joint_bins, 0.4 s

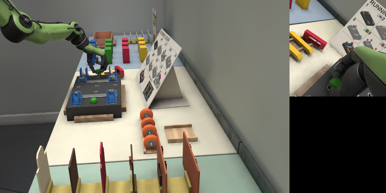R joints 6 30 73 -57 55, 476 -467 94, -1 0 -100, 61 -79 0, 20, tips 15 28 124, 24 62 125, 7 64 125, -10 43 56. Torso joints 886. Base. Camera -825 -1121 566, 87 29 -39, 30 -95 -3

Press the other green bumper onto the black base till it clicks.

129 127 124 132 127 14 128 128 128 128 128 128 128 128 128 128 128 128 128 128 128 128
